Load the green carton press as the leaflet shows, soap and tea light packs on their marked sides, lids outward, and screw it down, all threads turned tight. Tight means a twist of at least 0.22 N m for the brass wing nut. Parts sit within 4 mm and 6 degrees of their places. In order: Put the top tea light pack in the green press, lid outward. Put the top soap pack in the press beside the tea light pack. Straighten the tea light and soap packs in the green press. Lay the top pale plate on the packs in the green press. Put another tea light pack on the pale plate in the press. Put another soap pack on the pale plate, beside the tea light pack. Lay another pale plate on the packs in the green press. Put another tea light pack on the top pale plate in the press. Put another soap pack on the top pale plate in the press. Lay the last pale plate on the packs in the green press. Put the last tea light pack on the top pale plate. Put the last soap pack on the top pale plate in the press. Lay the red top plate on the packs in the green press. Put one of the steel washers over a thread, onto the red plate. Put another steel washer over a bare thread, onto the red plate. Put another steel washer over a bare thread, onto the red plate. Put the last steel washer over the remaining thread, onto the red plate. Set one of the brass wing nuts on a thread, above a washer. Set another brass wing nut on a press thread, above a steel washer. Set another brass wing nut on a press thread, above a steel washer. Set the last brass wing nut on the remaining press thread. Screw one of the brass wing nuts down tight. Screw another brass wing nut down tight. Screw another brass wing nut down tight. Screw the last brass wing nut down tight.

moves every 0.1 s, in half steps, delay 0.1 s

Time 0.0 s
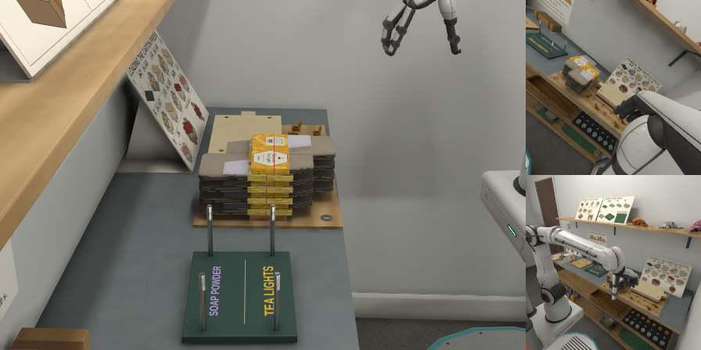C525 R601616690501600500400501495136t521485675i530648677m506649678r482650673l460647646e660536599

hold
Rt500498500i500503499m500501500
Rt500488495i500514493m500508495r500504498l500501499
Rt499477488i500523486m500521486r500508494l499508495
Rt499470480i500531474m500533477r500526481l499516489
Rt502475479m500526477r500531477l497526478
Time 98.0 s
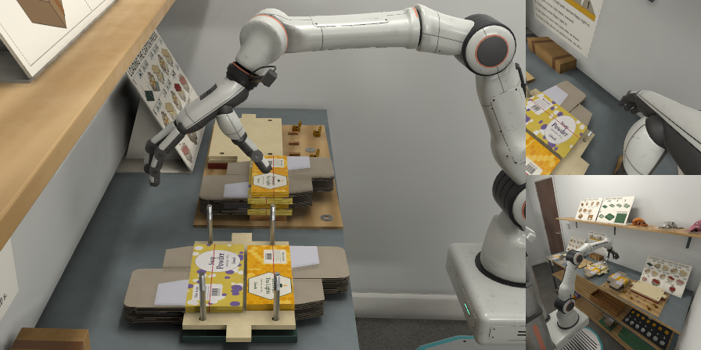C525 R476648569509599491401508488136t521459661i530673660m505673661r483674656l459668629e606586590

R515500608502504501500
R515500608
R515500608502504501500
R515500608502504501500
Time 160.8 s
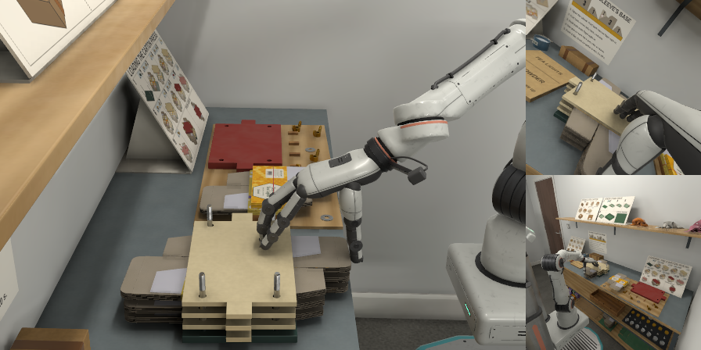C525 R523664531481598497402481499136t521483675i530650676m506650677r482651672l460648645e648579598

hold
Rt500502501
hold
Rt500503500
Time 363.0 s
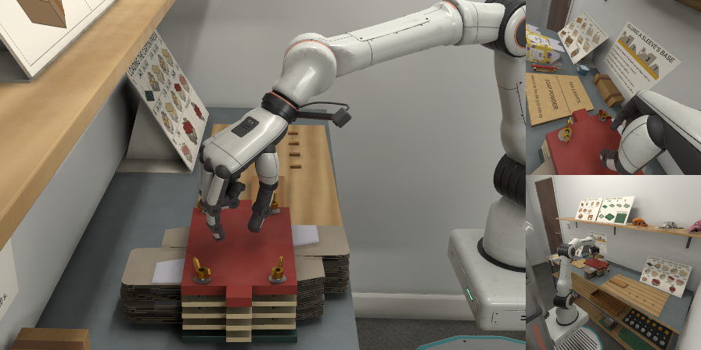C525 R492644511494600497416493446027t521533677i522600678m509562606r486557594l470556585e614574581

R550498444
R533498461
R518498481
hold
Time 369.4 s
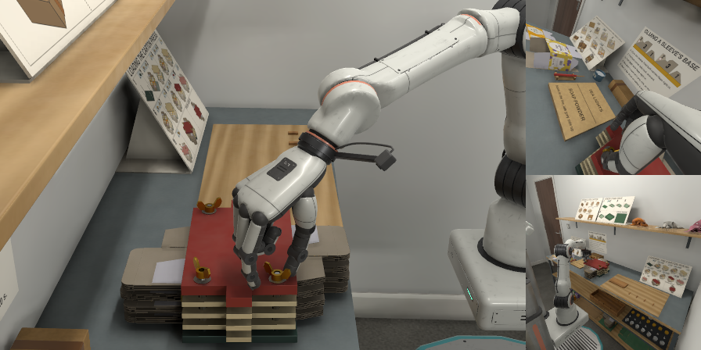C525 R505652490494600496416493446031t517529677i522600678m509562606r486557594l470556585e617574576

R462498481t505504500
R457498503t503506499
R462498520t501508499
R476498519t499508499
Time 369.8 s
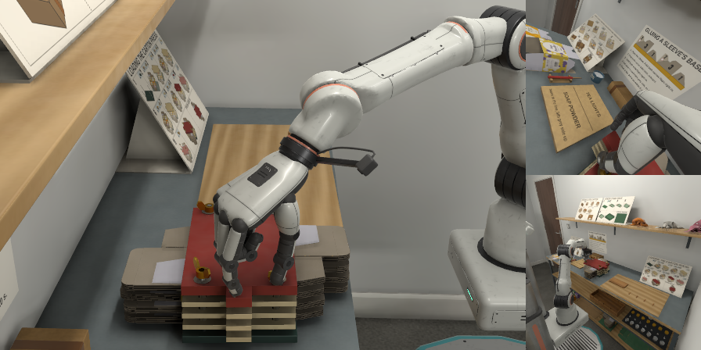C525 R496653488495600497416494446031t526529677i522600678m509562606r486557594l470556585e609578571

Rt496508499
R497496505t495505499
Rt494503499
Rt494502500
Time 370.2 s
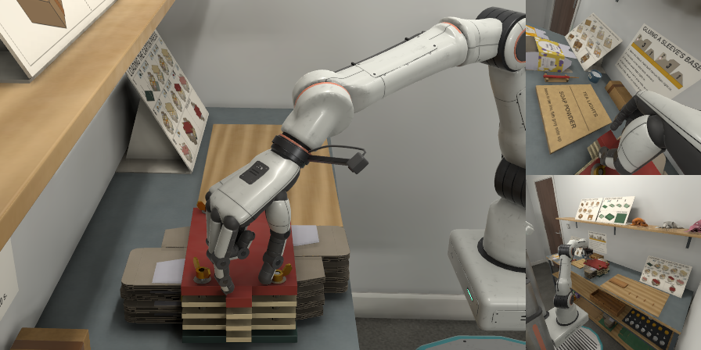C525 R495652488495600496416493446024t525536676i522600678m509562606r486557594l470556585e609578571

Rt494500500
Rt494499500
R502498508
R500498525t495498500
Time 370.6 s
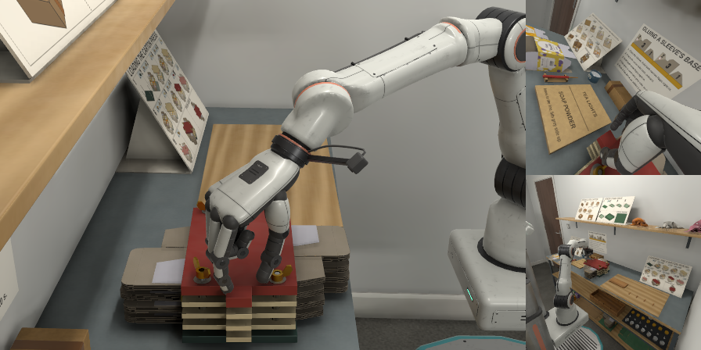C525 R495652489494600496416493446024t522536676i522600678m509562606r486557594l470556585e609578571

R500498541
R506498542t496496500
R515500535t495495500
R521502526t495492501
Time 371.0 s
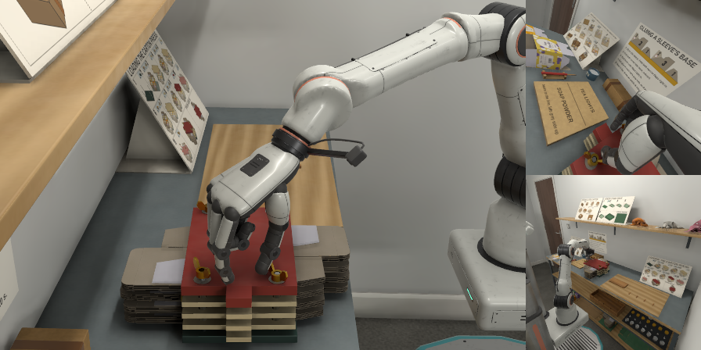C525 R496652495494600496416493446021t521539675i522600678m509562606r486557594l470556585e612576575

R520502515t496490501
R515502509t498489502
Rt500488502
hold
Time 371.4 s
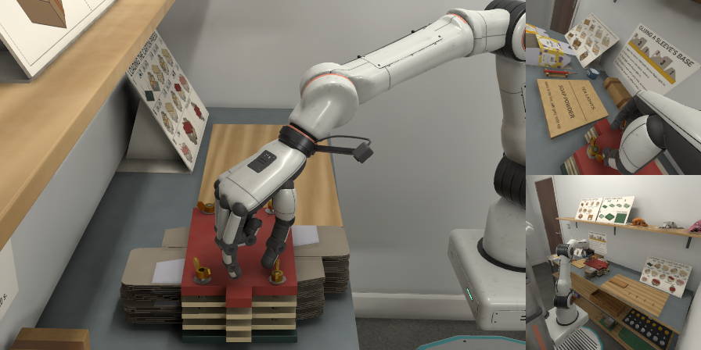C525 R498652497494600496416493446024t517536676i522600678m509562606r486557594l470556585e614575576

Rt502490501
Rt503491501
R509502504t504492501
R516502504t505493501
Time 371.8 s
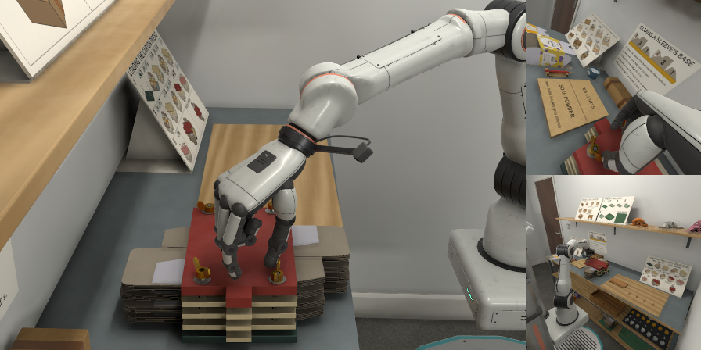C525 R498652498494600496416493446029t517531677i522600678m509562606r486557594l470556585e614575576

R523502502
R524500498t506495500
R520500497t506496500
R514500498t507497500
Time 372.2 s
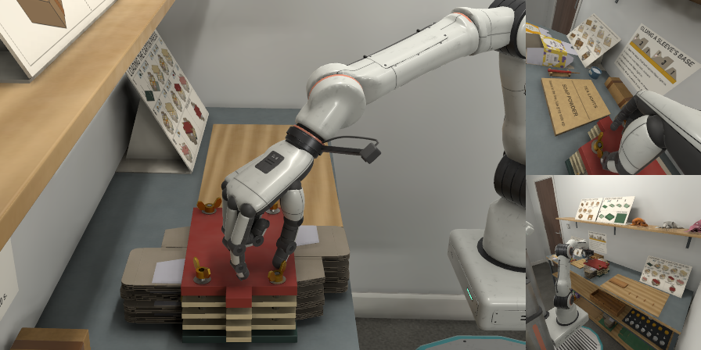C525 R501652497494600496416493446030t518530677i522600678m509562606r486557594l470556585e616574577

Rt507498501
hold
Rt506499501
R508498498
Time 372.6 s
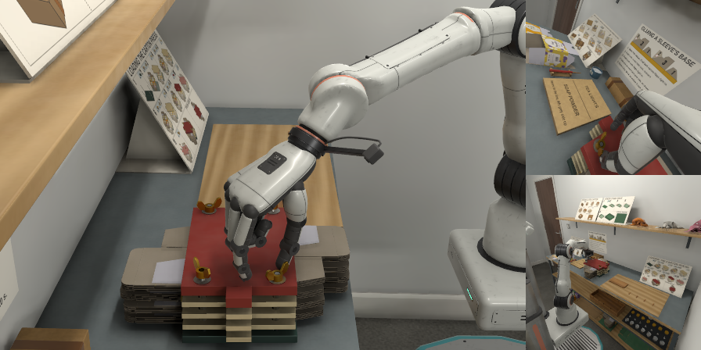C525 R502653497494600496416493445030t521530677i522600678m509562606r486557594l470556585e617574577

R513498495t506500500
R520498489
R519498487t506501500
R517498485t507500500
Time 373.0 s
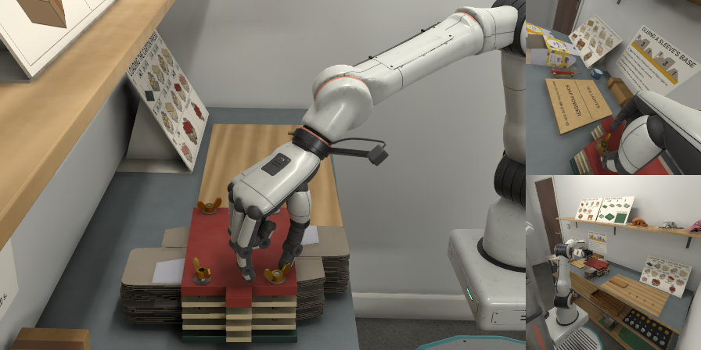C525 R503653496494600497417493445028t518532677i522600678m509562606r486557594l470556585e618574577

Rt510500500
hold
Rt515500500
Rt516500501
R511498493t517501501
R514498488t518501501
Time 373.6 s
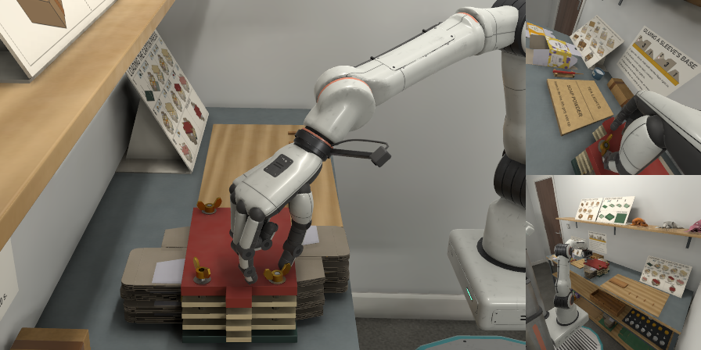C525 R504653495494600497417493445028t515532676i522600678m509562606r486557594l470556585e618574577

R514498482t519501500
R513498480t521501500
R513498480t523502500
Rt525504500
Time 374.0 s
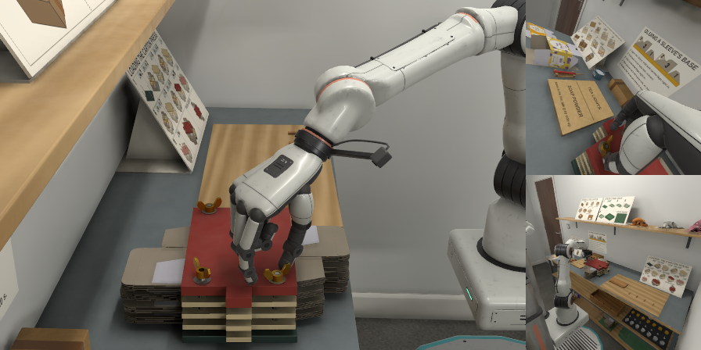C525 R504653495494600497418493444030t514530676i522600678m509562606r486557594l470556585e618574577

R514498484t526505500
Rt528506499
Rt529507499
Rt530508499
R514498490t531509498
R512498499t532510498
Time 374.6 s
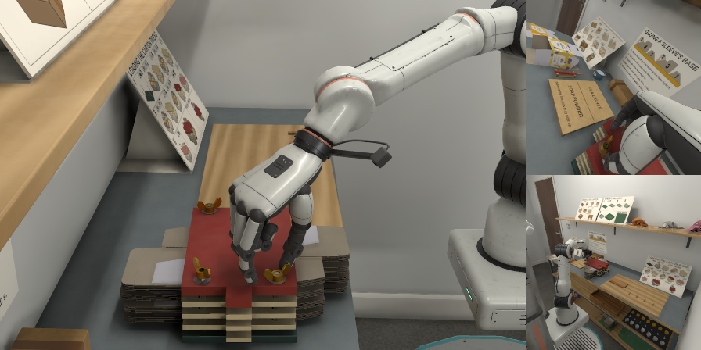C525 R504653495493600497418493443030t514530676i522600678m509562606r486557594l470556585e618574577

R507494502
R504490501t529508498
R505478497
R505466495t523508497
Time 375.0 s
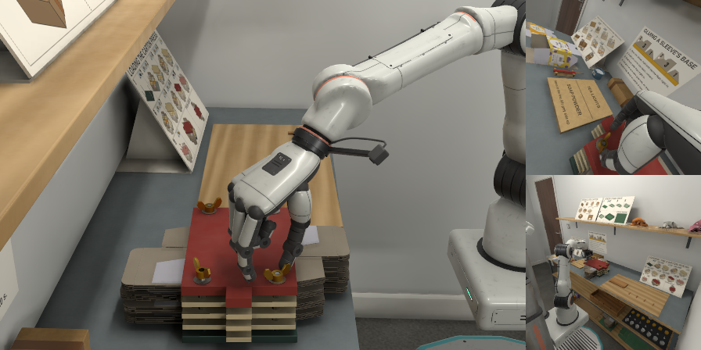C525 R503653497494600497418493443027t524533677i522600678m509562606r486557594l470556585e618574578

R496450493t521508497
R482446492t519508497
R448468497
R409492508t488495502
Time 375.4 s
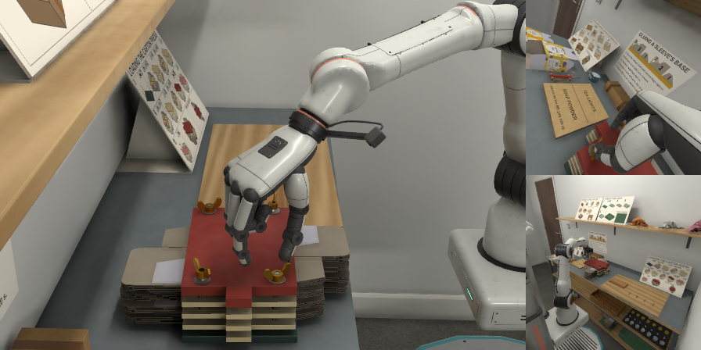C525 R499644496494600496417493445020t545539674i522600678m509562606r486557594l470556585e614575576

R396502512t478493503
R396500512
R420498510t490498500
R446498507t496499500
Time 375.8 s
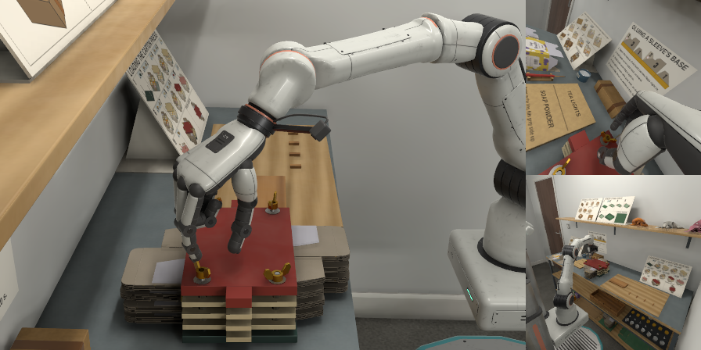C525 R477644498496600497416495446027t524533677i522600678m509562606r486557594l470556585e596585570

R470496505
hold
hold
hold
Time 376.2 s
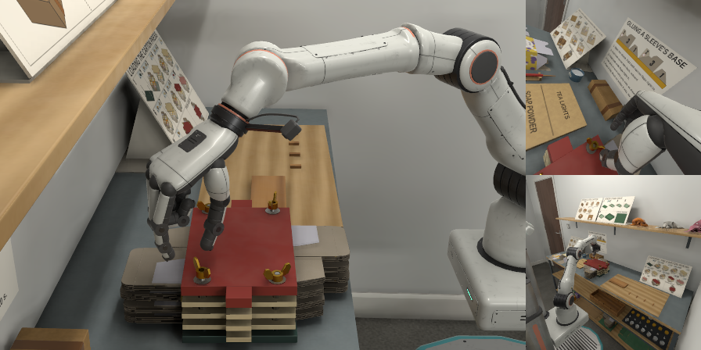C525 R472644499495600496416494446027t521533677i522600678m509562606r486557594l470556585e593587569

R513498484
R521500468
R522508465
R516520475
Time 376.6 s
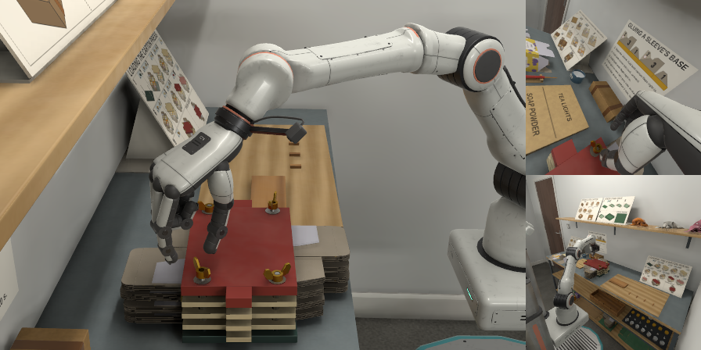C525 R474644495495600496416493446027t521533677i522600678m509562606r486557594l470556585e594587568

R509528487
R503528497
R498518492
R493502481
